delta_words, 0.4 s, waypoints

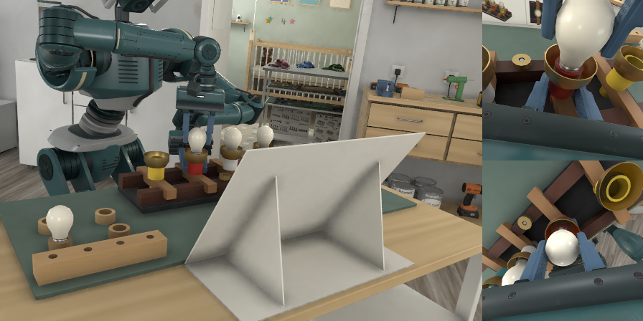R -77 293 1079, -1 100 0, -99 -1 -11, 43. L -78 369 1084, 23 38 -89, -97 0 -25, 37. Base. Camera 444, 3 30 95, 100 -10 0

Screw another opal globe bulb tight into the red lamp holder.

R right 0 cw 54 close 10 L right 0 tipaway 0 close 10 B500500500
